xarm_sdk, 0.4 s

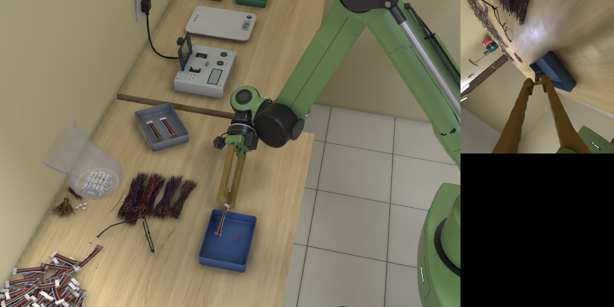R 620 -29 75, -1 91 -40, -48 -36 -80, 18. Camera 427 957 1189, 14 -71 -69, -97 -22 3
arm.set_servo_cartesian([619.9, -29.2, 75.4, -116.8, 26.2, -12.0])
arm.set_gripper_position(156)

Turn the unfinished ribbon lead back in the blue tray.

arm.set_servo_cartesian([619.2, -22.0, 79.5, -115.9, 10.0, -4.5])
arm.set_gripper_position(115)
